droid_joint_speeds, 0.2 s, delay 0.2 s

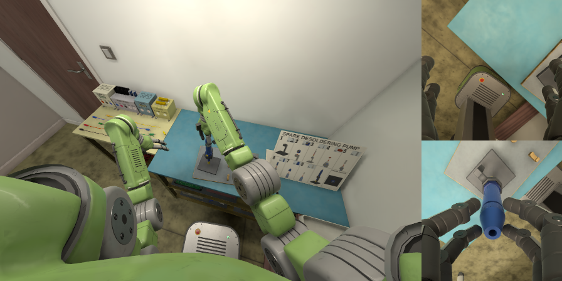R joints -34 12 82 14 127 139 -56, 498 85 295, 0 0 -100, -80 -60 0, 24, tips 19 -20 147, 18 21 146, -18 20 147, -18 -20 146. L joints 30 -30 70 81 126 149 -141, 415 360 233, 18 -2 -98, 60 -79 13, 126, tips 18 74 147, 18 -74 147, -18 -74 147, -18 74 147. Torso joints 815. Base. Camera 105 13 851, 57 9 -82, 15 -99 0

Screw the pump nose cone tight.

[-0.01, -0.01, 0.25, -0.37, 0.18, -0.28, -1.82, 0.81, 0.000, 0.000, 0.000, 0.000, 0.000, 0.000, 0.000, 0.000, 0.000, 0.000, 0.000, 0.000, 0.00, 0.00, 0.00, 0.00, 0.00, 0.00, 0.00, 0.00, 0.000, 0.000, 0.000, 0.000, 0.000, 0.000, 0.000, 0.000, 0.000, 0.000, 0.000, 0.000, 0.000, 0.000, 0.000, 0.00]
